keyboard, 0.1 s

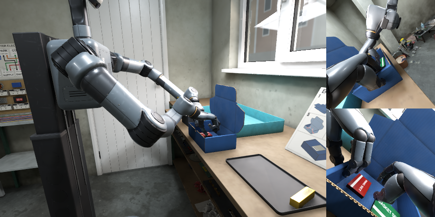R 225 343 861, 26 96 6, 93 -26 24, 31, tips 17 23 124, 26 71 125, 6 70 125, -13 40 67. L 172 334 958, 3 95 -31, -15 31 94, 6, tips 17 -37 124, 25 -59 124, 6 -59 125, -13 -40 66. Base. Camera 1192, -1 23 97, 100 6 0

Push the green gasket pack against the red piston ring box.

L> x6 thumb 1 -3 -2 index 0 1 0 middle 0 2 -1
